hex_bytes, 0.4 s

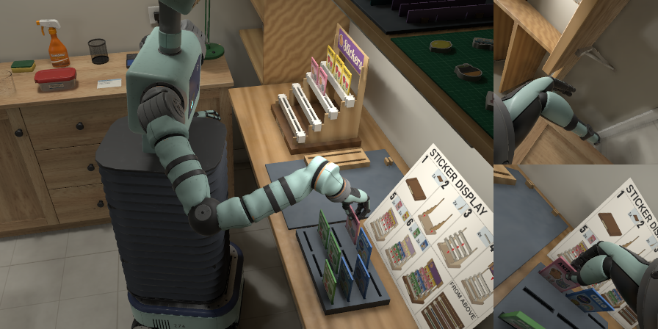R 275 890 911, 7 100 2, 98 -7 19, 1, tips 13 34 105, 18 47 106, 4 47 106. L -162 1115 1679, 50 82 28, -71 57 -41, 81, tips 13 10 103, 18 -89 104, 3 -90 105. Base. Camera 1844, 0 62 79, 100 1 0

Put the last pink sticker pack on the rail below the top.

8028116D4800800800FFF7F17ED80E800800800800800800800800800800800800000800800800800800800800800800800800800
